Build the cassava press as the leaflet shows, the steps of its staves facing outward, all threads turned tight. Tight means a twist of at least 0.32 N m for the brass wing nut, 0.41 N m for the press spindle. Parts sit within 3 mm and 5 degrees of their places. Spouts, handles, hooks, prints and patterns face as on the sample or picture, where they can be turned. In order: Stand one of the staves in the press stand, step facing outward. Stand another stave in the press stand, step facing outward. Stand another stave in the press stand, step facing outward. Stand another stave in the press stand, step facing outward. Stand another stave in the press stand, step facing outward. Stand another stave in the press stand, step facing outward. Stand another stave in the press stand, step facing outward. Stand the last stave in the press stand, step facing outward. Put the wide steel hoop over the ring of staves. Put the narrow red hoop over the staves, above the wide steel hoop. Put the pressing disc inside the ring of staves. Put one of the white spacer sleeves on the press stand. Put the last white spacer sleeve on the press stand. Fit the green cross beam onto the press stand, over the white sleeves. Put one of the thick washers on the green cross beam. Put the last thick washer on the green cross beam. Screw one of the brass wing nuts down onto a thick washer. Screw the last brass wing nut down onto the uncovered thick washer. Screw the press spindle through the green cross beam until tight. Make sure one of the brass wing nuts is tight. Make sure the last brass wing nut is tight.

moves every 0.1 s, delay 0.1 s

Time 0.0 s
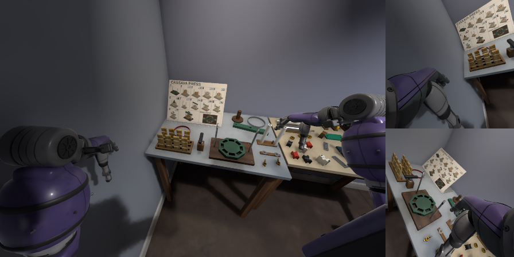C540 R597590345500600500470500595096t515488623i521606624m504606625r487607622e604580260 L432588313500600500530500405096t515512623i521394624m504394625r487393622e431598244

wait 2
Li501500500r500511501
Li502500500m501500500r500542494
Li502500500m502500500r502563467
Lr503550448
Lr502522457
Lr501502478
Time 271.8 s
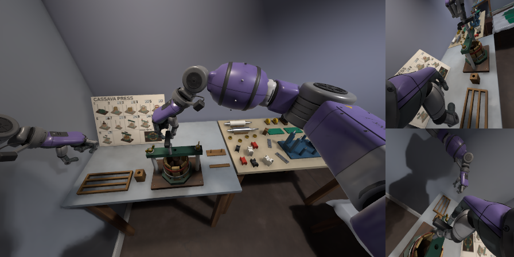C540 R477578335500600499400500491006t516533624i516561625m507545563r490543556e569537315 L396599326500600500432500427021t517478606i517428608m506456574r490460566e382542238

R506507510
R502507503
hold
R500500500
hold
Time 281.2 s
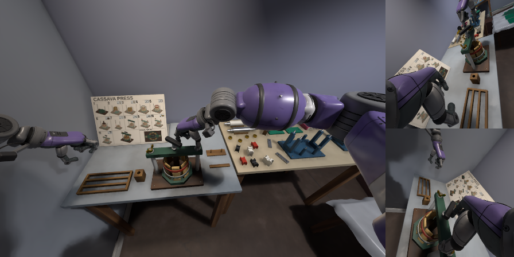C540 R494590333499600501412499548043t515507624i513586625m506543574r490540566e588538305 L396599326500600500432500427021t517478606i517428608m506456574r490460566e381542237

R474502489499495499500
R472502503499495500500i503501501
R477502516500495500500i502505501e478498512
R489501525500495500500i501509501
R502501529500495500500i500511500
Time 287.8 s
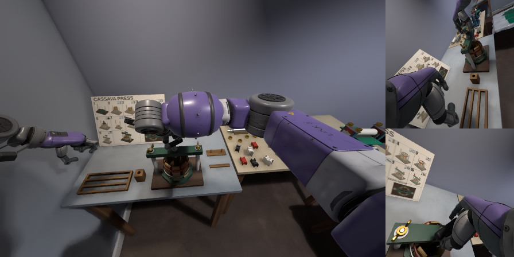C540 R479593339500600499546501589034t515514624i515581625m506543574r490540566e543543317 L396599326500600500432500427021t517478606i517428608m506456574r490460566e382542237

hold
hold
R500500501500499500500e500495501
R500499501500493500500t502496500i500504500e505488502
R500498500500484500500t502495500e512484502
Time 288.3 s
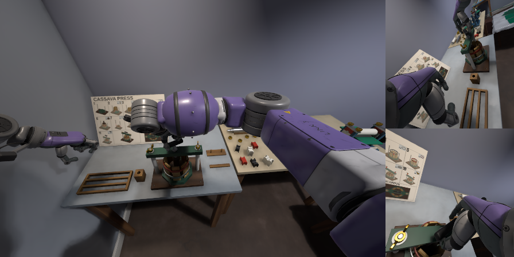C540 R480593339500600500547500588034t516513624i515581625m506543574r490540566e543541318 L396599326500600500432500427021t517478606i517428608m506456574r490460566e382542237

R500497500500472500500
R500496500500462500500t499498500
R501495499500456500500t498500500
R501494499500455501500
R501494499500454501500
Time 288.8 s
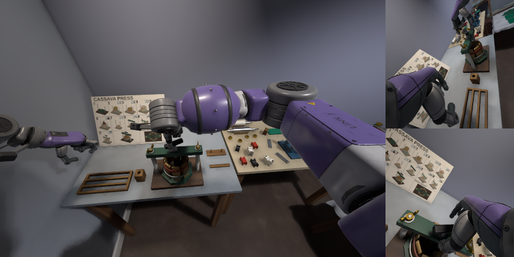C540 R479591339500600500495500600041t516508624i515585625m506543574r490540566e556537317 L396599326500600500432500427021t517478606i517428608m506456574r490460566e382542237

R500494499500455500500e535493492
R500494500500455500500e529491492
R501494500499455500500e522493493
R501495500499456501500e515495495
R500496501499458501500
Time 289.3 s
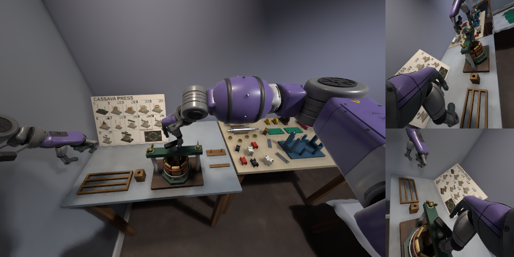C540 R480588339501600500422501563040t515509624i515585625m506543574r490540566e573533314 L396599326500600500432500427021t517478606i517428608m506456574r490460566e382542237

R500497501500459501500
R500498500500459501500
R501500500500458500500
R501500500500455500500t500501500i500499500
R500500500500455500500t500502500
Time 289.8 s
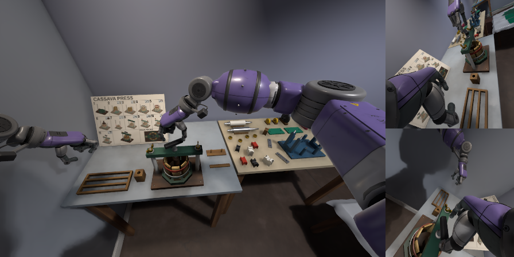C540 R480587339500600500401500490040t515509624i515585625m506543574r490540566e571536314 L396599326500600500432500427021t517478606i517428608m506456574r490460566e382542237

R499500500500454500500t500514499i501486499m500500498r500500498e459504508
R500500500500454500500t500502500i500497500m500500499r499500500
R500499501500455500500t500511499i500489499r500500499
R500501500500462500500t500496501i500504501m500500501r500500501
R500500501501473499500i500504500
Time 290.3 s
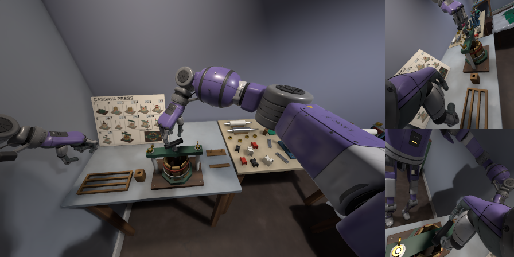C540 R480587339499600499442499419029t515516624i515577625m506543573r490540566e549539318 L396599326500600500432500427021t517478606i517428608m506456574r490460566e382542238

R501504501501484499500
R500510500e493500500
R500514500
R500513500
R500510500500503500500
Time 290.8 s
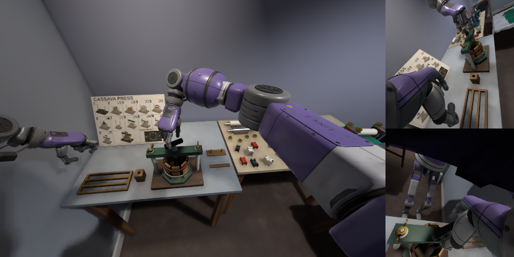C540 R480590339500600499465499407034t515513625i515580625m506543574r490540566e540539318 L396599326500600500432500427021t517478606i517428608m506456574r490460566e382542237

R500505500500509500500
R500502500500520500500
R501501500500530500500
R501500500500535500500e540501498
R500500499500537500500
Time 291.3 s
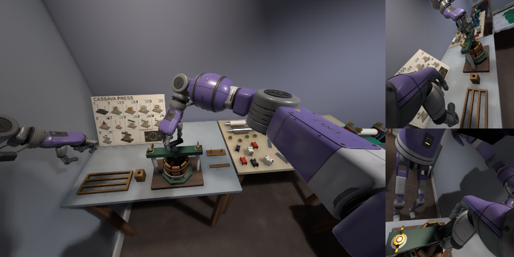C540 R480593339500600500436500423034t514513625i515581625m506543574r490540566e553542317 L396599326500600500432500427021t517478606i517428608m506456574r490460566e382542237

R500500499500532500500
R500499499500523501500
R500500500500513501500
Rt503500499
hold
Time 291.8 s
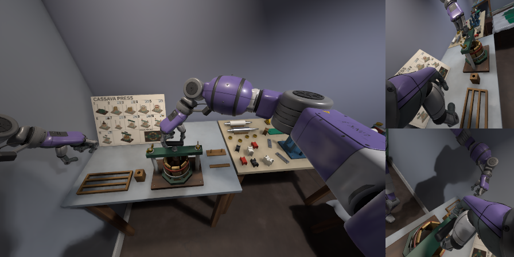C540 R480593339500600500410500456035t513513625i515581625m506543574r490540566e563542316 L396599326500600500432500427021t517478606i517428608m506456574r490460566e382542237

hold
R500499500500502500500t503501500
R500499499500508500500t503501500
R500499499500517500500t503501501i499500501e513493497
R500500500500529500500
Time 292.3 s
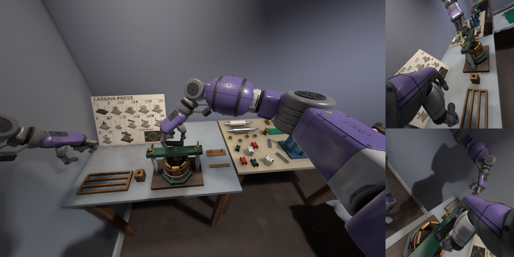C540 R480593339500600500408500461035t514512624i515581625m506543574r490540566e565542315 L396599326500600500432500427021t517478606i517428608m506456574r490460566e382542237

R500500500500537500500t504501500
R500500499500534500500t504501500i500499499
R500500500500524500500t504503500
R500500500499513500500t504511500i500491499m500500498r500500498e504492500
Rt505519498i500484498m500500497r500500497
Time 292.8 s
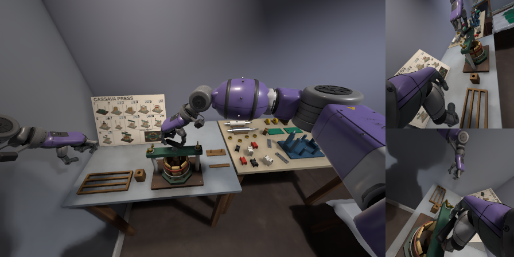C540 R480593339500600500401500512036t511512624i517581625m506543574r490540566e573537313 L396599326500600500432500427021t517478606i517428608m506456574r490460566e382543238

R500499500500502500500t506518498i500484498m500500497r500500497
Rt506513499i499487499m500500497r500500497
Rt507508500i499491499m500500497r500500497
Rt507506500i499493499m500500497r500500497
Rt507505500i499495499m500500497r500500497
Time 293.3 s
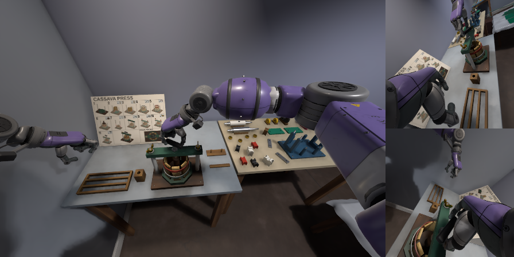C540 R480593339500600500401500515033t509514624i517580626m506544570r490540562e574535313 L396599326500600500432500427021t517478606i517428608m506456574r490460566e382542237

R500499501t506504500i498496499r500501498
Rt506503500i498497500r500501500
R500499501m500500502r500501502
Rt506502500i498497500m500500503r500500503
Rt506504501i498496500
Rt506506500i498494499
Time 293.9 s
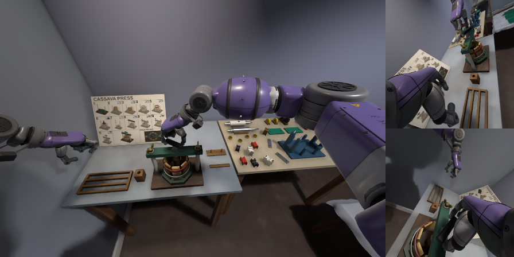C540 R480593339500600500401500515035t509513624i517581626m506543569r490541561e573536313 L396599326500600500432500427021t517478606i517428608m506456574r490460566e382542237

R500499501500505500500t506507500i498493499m500500498r500500499
R500499501500510500500t507508500i499492499m500500497r500501497
R500499501500514500500t507507500i499494499
R500499501500515500500t507506500i498495499
R500499501501512500500t507505500i497496499
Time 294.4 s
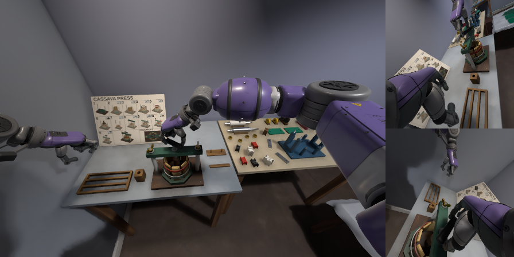C540 R480593339500600499404500528034t507513624i518580625m506544567r490542559e574535313 L396599326500600500432500427021t517478606i517428608m506456574r490460566e382542237

R500499501501507500500i497496500m500500501r500500501
Rt508505501i497497500
Rm500500502r500499502
Ri497496500
R501499501500505500500t508508500i497493499m500501500
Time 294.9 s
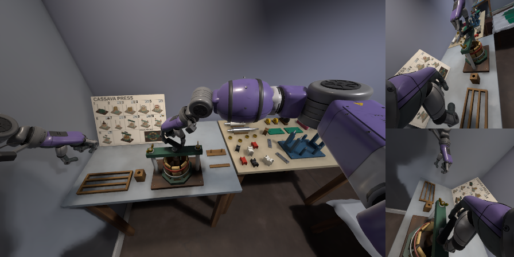C540 R480593339499600500406499535035t507512624i518580626m506543568r490541561e574535313 L396599326500600500432500427021t517478606i517428608m506456574r490460566e382542237

R501499502500511500500t509510500i498491499m500501498r500501498
R501500502500515499500m500500497
R501499501500516499500t509509500i497492499m500500497r500501497
R501499502500513500500t511508500i496493499
R501499503500508500500t513506501i495494499
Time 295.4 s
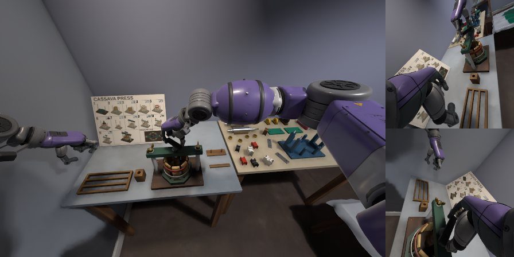C540 R479593338499600500414499551033t501514623i520580626m506544565r490542558e574535313 L396599326500600500432500427021t517478606i517428608m506456574r490460566e382542237

R501499503t515505501i495496499m500500501
Rt515503502i495497499m500500502r500499502
Ri495498499m500500503r500499503
R502499503500500499500t514503502i497499500
R502499502501492499500t513500502i496501500m500499504r500499504
R502499502501486499500t513497502i497504500m500500505r500499505
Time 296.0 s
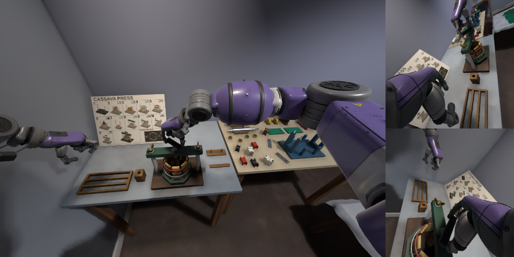C540 R480593339499600499413499549034t502513623i521580626m506544568r490541560e575535313 L396599326500600500432500427021t517478606i517428608m506456574r490460566e382542237

R501500501500482499500t512496501i497504500m500500506r500499505e498496501
R500497501500486500500t510496500i497504499r500500503
R500491500500493500500t508496500i497504499
R500481499t506498500i496503499
R500469499i496501499
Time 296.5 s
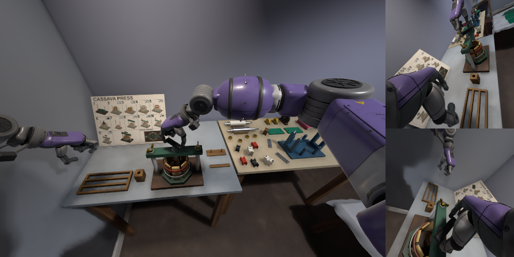C540 R480591339500600500404500527041t514508624i517585625m506544574r490540566e574533313 L396599326500600500432500427021t517478606i517428608m506456574r490460566e382542237

R500462500t501501500i498500500
R500459500t497501500i500499500e500479499
R500465500
R500476500t498501500i501499500
R500488500
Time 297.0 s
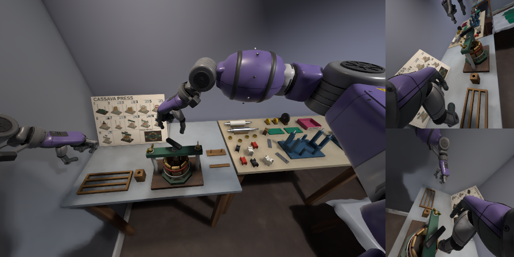C540 R480572339500600500404500527041t516508624i514585625m506544574r490540566e575524313 L396599326500600500432500427021t517478606i517428608m506456574r490460566e382542238

hold
R500499500
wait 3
R500500500
hold
hold
R504503500500501500500t499505500i500493500
R509508501500503500500t499511500i500488500
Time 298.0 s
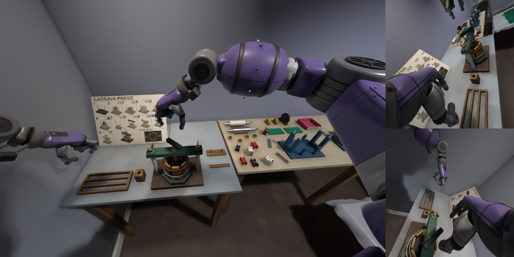C540 R480569339500600500404500527041t515509624i515585625m506544574r490540566e575524313 L396599326500600500432500427021t517478606i517428608m506456574r490460566e382542237

R517516502500509500500t500511500i500487500
R525523502500515500500t500510500i500488500
R534530503500522500500t500509500i500491500
R537533503500525500500t500508500i500496500
R536533503500524500500t500503500i500497500
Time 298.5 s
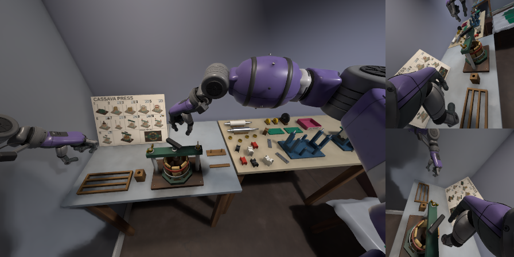C540 R490579340500600500412500547018t515523624i515568625m506544574r490540566e584527309 L396599326500600500432500427021t517478606i517428608m506456574r490460566e382542237

R529527502500519500500t500499500i500500501
R519518502500511500500t501508498i501491498m500500499r500500499e511504492
R512511501500505499500t500502500i500499500m500499500r500500501
R506505501t501508498i501492498m500500499r500500499
Rt500498501i500503501m500500501r500500501
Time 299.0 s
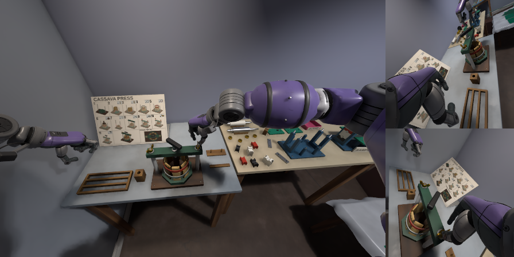C540 R504592342500600500429500571007t515530624i516562624m506544574r490540566e593532303 L396599326500600500432500427021t517478606i517428608m506456574r490460566e382542238

hold
Ri499505501
hold
Rr500500499
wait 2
R500502500500507500500
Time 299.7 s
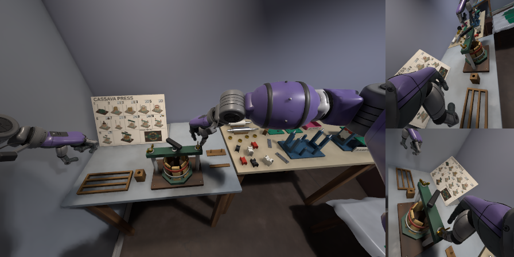C540 R505592342500600500429500571011t515529625i515565625m506544575r490540566e593532303 L396599326500600500432500427021t517478606i517428608m506456574r490460566e382542238

R500505500500514500500
R500506500500512500500
R500505500500505500500
R500509500
R500513500
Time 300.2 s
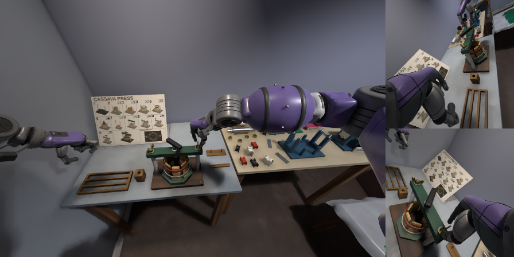C540 R505595342500600500441500580011t515529625i515565625m506544575r490540566e592534304 L396599326500600500432500427021t517478606i517428608m506456574r490460566e382542238

R500512500
R500509500
R500505500
R500502500
hold
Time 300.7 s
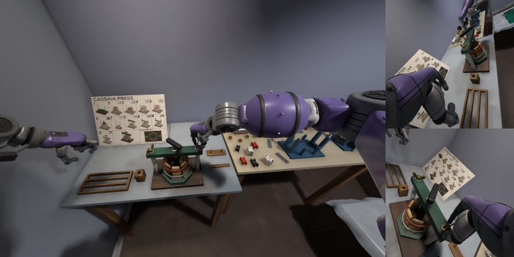C540 R505599342500600500440500580011t515529625i515565625m506544575r490540566e591536304 L396599326500600500432500427021t517478606i517428608m506456574r490460566e382542238

hold
hold
R500500500500506500500t500503499i500498499m500500499
R500500500500512500500t500504499i500497499m500500498r500500499
R499500500500520500500t500502500i500499500m500500499r500500501
R500500500500526500500t500502500i500499500m500500499r500500499e486502509
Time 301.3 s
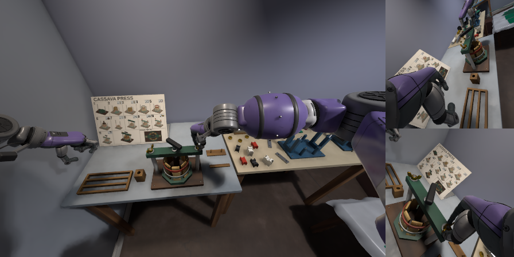C540 R504600342500600499455501589008t515530624i515563625m506544574r490540565e589538305 L396599326500600500432500427021t517478606i517428608m506456574r490460566e382542238

R500500500501523500500m500500498r500500498
R500500500501516500500
R501500501500509500500m500500498r500500498
hold
hold
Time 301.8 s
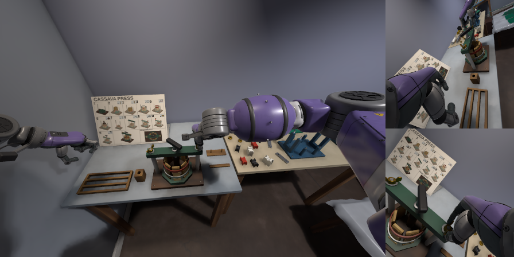C540 R504599342499600500478500598009t510530624i516563625m506544571r490540563e585538308 L396599326500600500432500427021t517478606i517428608m506456574r490460566e382542238

R501500500500506500500
R501500500500512500500
R501500501500521499500
R502500501500527499500
R502500500500524499500e480502509
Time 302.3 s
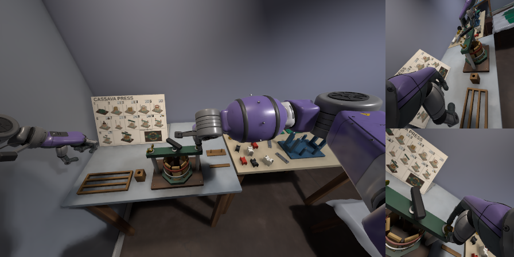C540 R504599342499600500504500600009t503530623i518563625m506544571r490540563e579540311 L396599326500600500432500427021t517478606i517428608m506456574r490460566e382542238

R503501500500517499500
R504500500500510499500
hold
hold
R504500499499507500500
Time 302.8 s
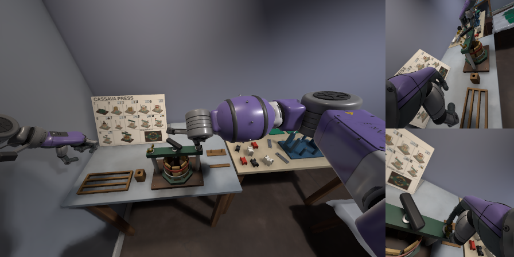C540 R504599342500600500517500598008t501530623i518562625m506544571r490540563e575541312 L396599326500600500432500427021t517478606i517428608m506456574r490460566e382542237

R504500499499511500500
R504500499500512499500
R504500499500512499500
hold
R504500499499505499500
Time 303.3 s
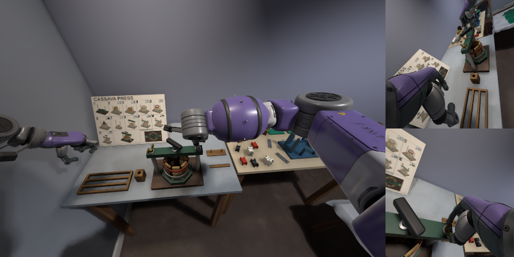C540 R504599342499600501531500595008t500531622i518562625m506544571r490540563e572542313 L396599326500600500432500427021t517478606i517428608m506456574r490460566e382542237

hold
hold
R504500499500507499500
R504500499500511499500
R504500499499513500500
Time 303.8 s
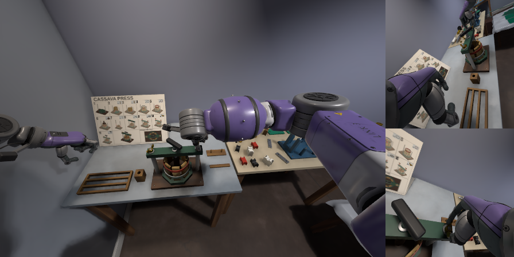C540 R504599342500600501534499594008t500531622i519562625m506544571r490540563e571542313 L396599326500600500432500427021t517478606i517428608m506456574r490460566e382542237

R504500499499512500500
R504500498499509499500
hold
hold
R504500498500496500500t514502502i498500500m500500499e505495499
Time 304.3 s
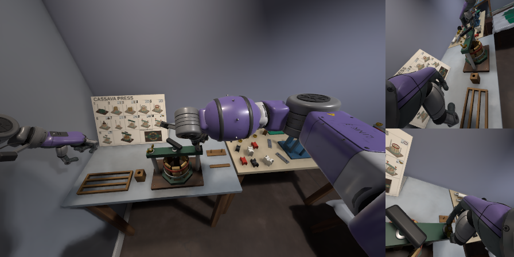C540 R504599342500600500544500590007t499531622i519562625m506544571r490540563e568543314 L396599326500600500432500427021t517478606i517428608m506456574r490460566e382542237

R504500499500488500500t516501502i497501500m500499500
R504501499499475500500t513498502i497503500m500500502r500500502
R504501499499464499500t512497501i497504500m500500504r500500503
R503501500500459500500t511497501i497504500r500500503e536491485
R502500500500458500500t510497501i498504501
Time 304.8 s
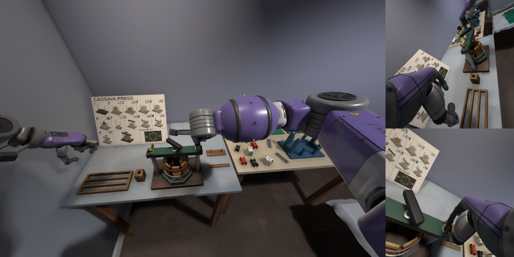C540 R504600342500600500494500600011t511528624i516564625m506544574r490540565e581539310 L396599326500600500432500427021t517478606i517428608m506456574r490460566e382542238

R501499500500466500500t507497501i497504501
R500498500500477501500t502499500i499502500
R499493500500488501500t498500500
R499486500i500499500
R495479499
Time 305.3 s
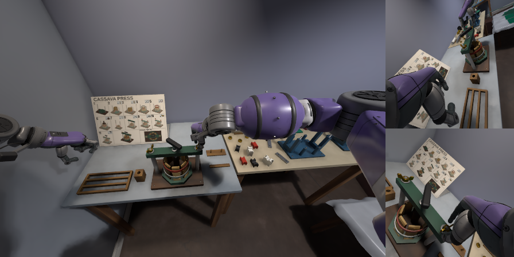C540 R504598342500600500458500591015t516526624i515568625m506544575r490540566e589537306 L396599326500600500432500427021t517478606i517428608m506456574r490460566e382542238

R487475499t499502500i500498500e490487507
R471477498500501500500t500504499i501497499m500500499r500500499e474487516
R454481497500502500500t500501500i500499500m499500500r500500501e458491522
R442486495500503500500i500499500m499500500r500500501e444495524
R437489495500504500500m500500501r500500501e436495521
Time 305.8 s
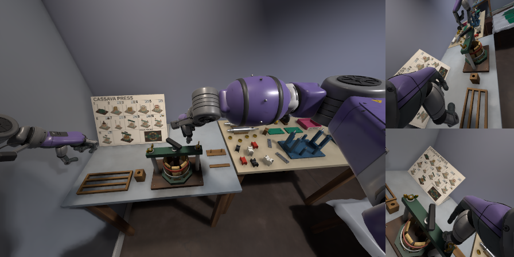C540 R489586340499600500460500592012t515528624i515566625m506544574r490540566e579532311 L396599326500600500432500427021t517478606i517428608m506456574r490460566e381543238

R438495495500504500500e435498515
R439498495500503500500t500501500r500500499e436500509
R450509495500502500500e448506503
R463517496501502500500e461510500
R479518498
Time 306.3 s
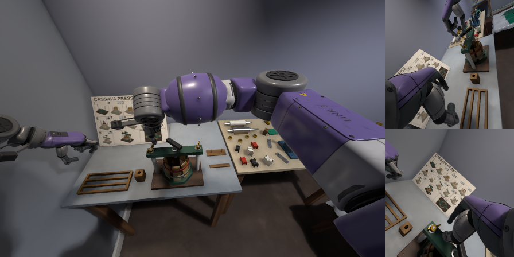C540 R459587338500600499466501594011t515528624i515565625m506544575r490540566e546532318 L396599326500600500432500427021t517478606i517428608m506456574r490460566e382542238

R492516500
R498509500
hold
hold
hold
hold
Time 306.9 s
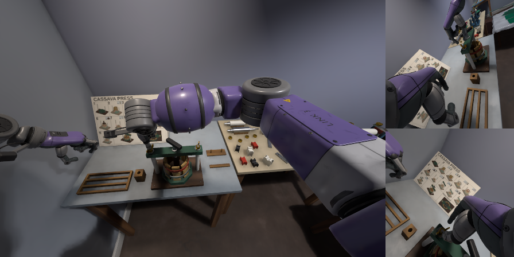C540 R455592337500600500466500594011t515529624i515565625m506544575r490540566e539535318 L396599326500600500432500427021t517478606i517428608m506456574r490460566e382542237

hold
R500502500500505500500
R500505500500508500500
R500506500500506500500
R500506500500503500500
R500509500
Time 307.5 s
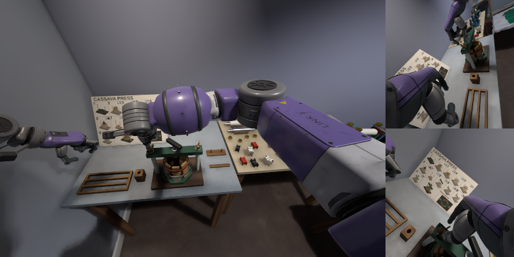C540 R455594337500600500475500597011t515529624i515565625m506544575r490540566e537537317 L396599326500600500432500427021t517478606i517428608m506456574r490460566e382542237

R500513500
R500512500
R500509500
hold
hold
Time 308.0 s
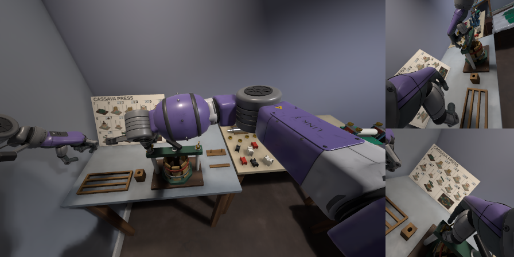C540 R455599337500600500475500597011t515529624i515565625m506544575r490540566e537540317 L396599326500600500432500427021t517478606i517428608m506456574r490460566e382542237

R500500500
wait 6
R500500500500505500500t500502500i500499500m500500499
R500501500500512500500t500503499i500497499m500500498r500500499e490499499
R499501499500520500500t500501500i500499500m500500499r500500501
R499500499500525500500t500502500i500498500m500500499r500500499
